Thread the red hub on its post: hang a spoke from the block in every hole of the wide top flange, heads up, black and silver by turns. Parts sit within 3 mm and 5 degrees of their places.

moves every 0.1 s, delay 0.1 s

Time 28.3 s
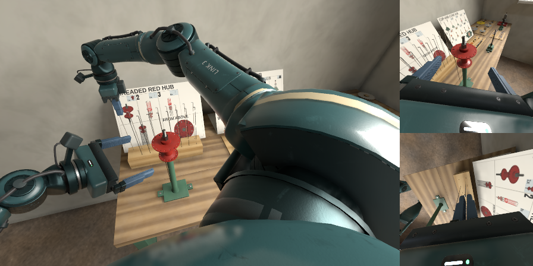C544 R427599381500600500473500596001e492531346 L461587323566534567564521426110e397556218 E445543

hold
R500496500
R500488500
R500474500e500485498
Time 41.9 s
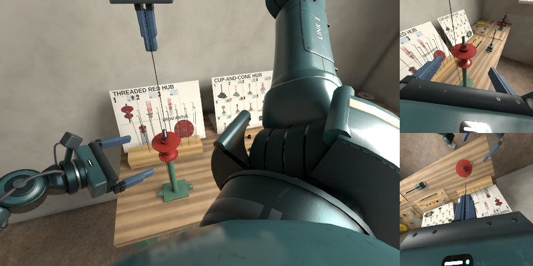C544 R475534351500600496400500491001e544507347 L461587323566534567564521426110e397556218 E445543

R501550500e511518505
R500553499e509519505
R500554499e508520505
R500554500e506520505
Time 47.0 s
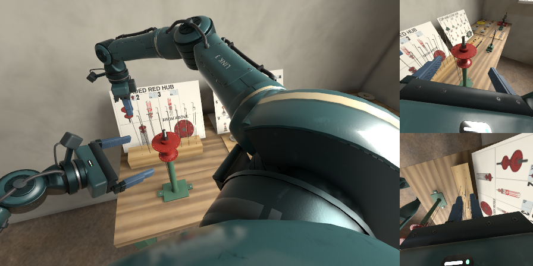C544 R435599383500600500473500596013e500529350 L461587323566534567564521426110e397556218 E445543

hold
hold
R500496500
R500488500
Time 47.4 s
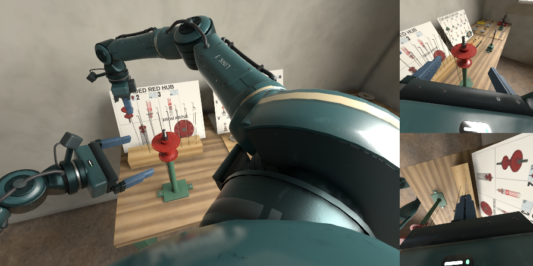C544 R435599383500600500473500596001e500529350 L461587323566534567564521426110e397556218 E445543

R500475500
R500460500
R501449496500499500500e507475495
R505443489500496500500e511471496
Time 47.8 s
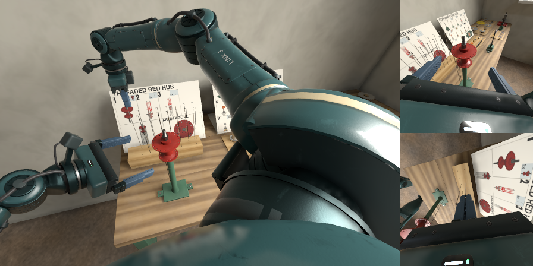C544 R435589383500600500473500596001e501525349 L461587323566534567564521426110e397556218 E445543

R511445480500490500500e520471498
R517449472500484500500e528474500
R524452470500480500500e535477500
R529453473500477500500e536481500
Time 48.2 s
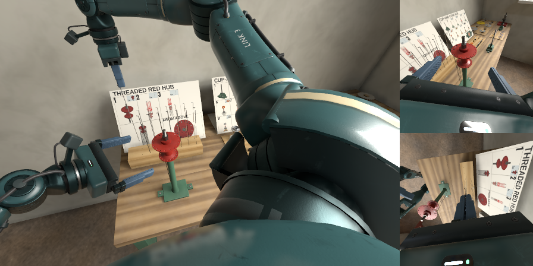C544 R441563374500600500456500590001e513510348 L461587323566534567564521426110e397556218 E445543

R533452477499476500500e536485499
R536453481499476500500e534488498
R537454483499477500500e532490497
R537453484499476500500e528491496
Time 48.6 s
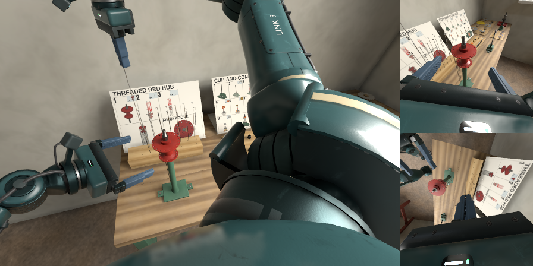C544 R453546366499600500431499573001e525505348 L461587323566534567564521426110e397556218 E445543

R538457483498476500500e526494496
R539463480498476499500e526497496
R537475478499479499500e526502498
R532490478499483500500e526504498
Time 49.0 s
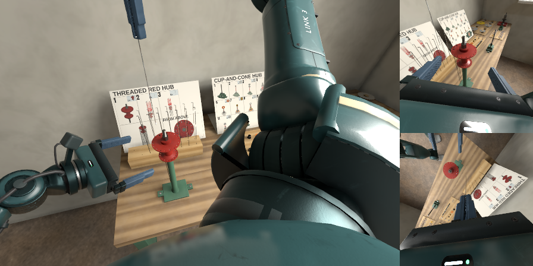C544 R469527358498600498410499545001e537503346 L461587323566534567564521426110e397556218 E445543

R523502483499488500500e521506499
R513509491499493499500e514506500
R505510496
hold
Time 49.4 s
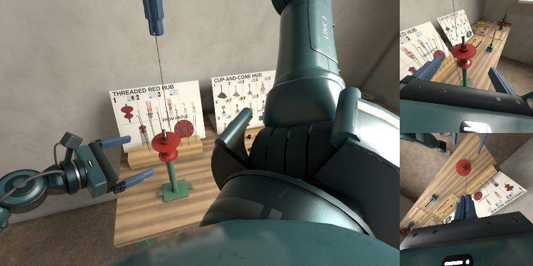C544 R479526351499600497404499527001e546505346 L461587323566534567564521426110e397556218 E445543

hold
hold
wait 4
R499501500
R499504501
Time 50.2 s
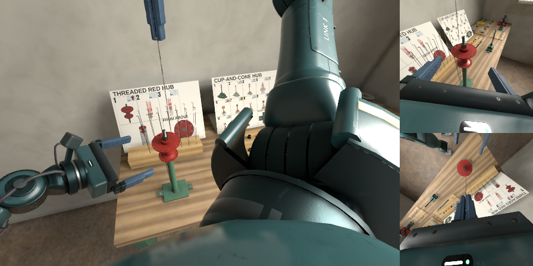C544 R479527350499600496404500527001e547506346 L461587323566534567564521426110e397556218 E445543

R499506501
R500506500
R500505500
R500505500
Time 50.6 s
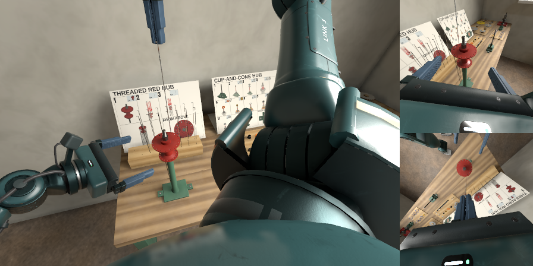C544 R479529351499600496404500527001e547507347 L461587323566534567564521426110e397556218 E445543

hold
hold
R500500500
hold
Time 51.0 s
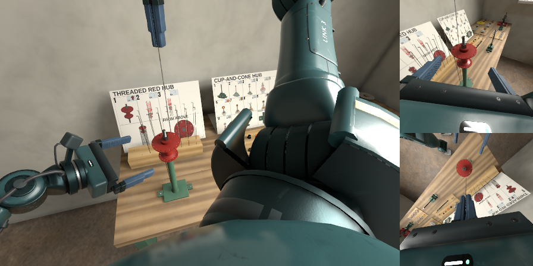C544 R479531351499600496404500527001e547507347 L461587323566534567564521426110e397556218 E445543

hold
R500509500
R500519500
R500533500
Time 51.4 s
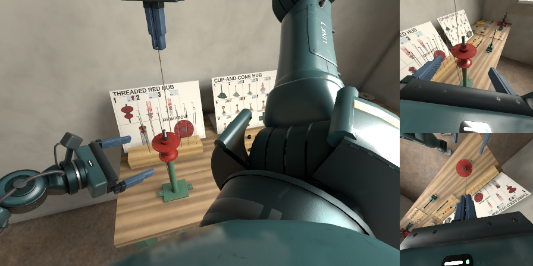C544 R479533351499600497404500527001e548508347 L461587323566534567564521426110e397556218 E445543

R500543500
R500550500e512520504
R500553499e511519503
R500553499e509519503
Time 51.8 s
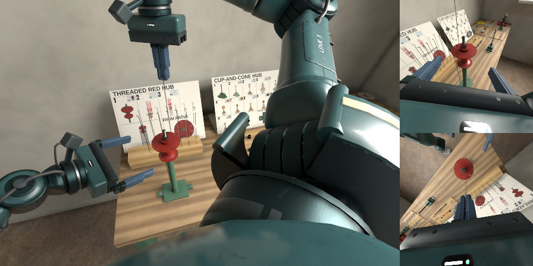C544 R479555350499600497404500527001e552518350 L461587323566534567564521426110e397556218 E445543

R500553499
R500554499
R500552499
R500546500
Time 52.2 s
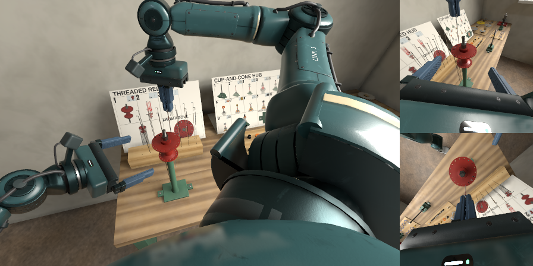C544 R479575350499600496404500527001e554524351 L461587323566534567564521426110e397556218 E445543

R500538500
R500528500
R500518500
R500508500e501508501
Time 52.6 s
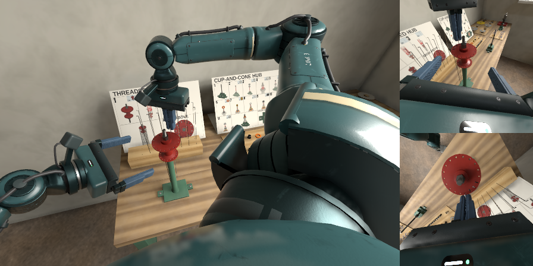C544 R479591349499600496404500527001e554529352 L461587323566534567564521426110e397556218 E445543

Re502505500
hold
hold
R500500500
